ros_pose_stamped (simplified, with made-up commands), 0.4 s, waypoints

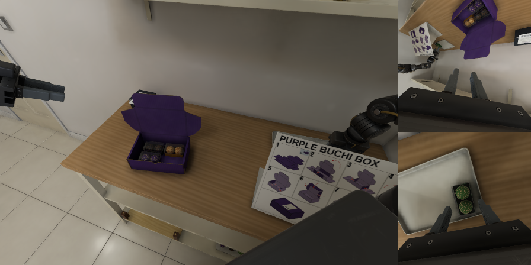R 310 -738 73, 14 -15 -98, -70 -72 1, 63. L 618 138 420, 8 -84 -53, 100 9 0, 28. Base. Head -24 46. Camera 123 -33 672, 64 -28 -72, -40 -91 0
right_pose: {position: {x: 0.3099, y: -0.7378, z: 0.0725}, orientation: {x: 0.922, y: -0.373, z: 0.093, w: 0.041}}
right_gripper: {position: 0.0627}
left_pose: {position: {x: 0.6179, y: 0.1376, z: 0.4202}, orientation: {x: 0.591, y: 0.645, z: -0.326, w: 0.359}}
left_gripper: {position: 0.0276}
base: {forward: 0.0000, left: 0.0000, turn_left: 0.000}
head: {pan: -0.417, tilt: 0.803}

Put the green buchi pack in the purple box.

right_pose: {position: {x: 0.3163, y: -0.7426, z: 0.0355}, orientation: {x: 0.922, y: -0.373, z: 0.097, w: 0.041}}
left_pose: {position: {x: 0.6187, y: 0.1377, z: 0.4198}, orientation: {x: 0.590, y: 0.645, z: -0.326, w: 0.358}}
base: {forward: 0.0001, left: 0.0000, turn_left: 0.000}
head: {pan: -0.414, tilt: 0.802}
